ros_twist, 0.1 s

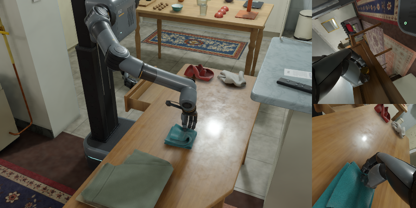R 589 -338 740, -1 -25 -97, 0 97 -25, 3, tips 18 43 119, 25 61 123, 6 64 123, -14 65 121. L 119 105 633, 96 -5 -29, 5 100 -1, 14, tips 16 -28 123, 25 -63 125, 6 -54 125, -13 -53 121. Base. Camera 884 -1415 1657, -32 76 -57, 93 38 -1

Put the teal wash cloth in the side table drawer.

right_twist: {linear: {x: 0.002, y: -0.018, z: -0.010}, angular: {x: -0.11, y: 0.00, z: 0.00}}
right_gripper: {position: 0.000}
right_thumb: {thumb_x: -0.011, thumb_y: -0.029, thumb_z: 0.015}
right_index: {index_x: 0.000, index_y: 0.000, index_z: 0.000}
right_middle: {middle_x: 0.000, middle_y: 0.000, middle_z: 0.000}
right_ring: {ring_x: 0.001, ring_y: -0.016, ring_z: 0.000}
left_twist: {linear: {x: 0.000, y: 0.000, z: 0.000}, angular: {x: 0.00, y: 0.00, z: 0.00}}
left_gripper: {position: 0.000}
left_thumb: {thumb_x: 0.000, thumb_y: 0.000, thumb_z: 0.000}
left_index: {index_x: 0.000, index_y: 0.000, index_z: 0.000}
left_middle: {middle_x: 0.000, middle_y: 0.000, middle_z: 0.000}
left_ring: {ring_x: 0.000, ring_y: 0.000, ring_z: 0.000}
cmd_vel: {linear: {x: 0.000, y: 0.000}, angular: {z: 0.00}}
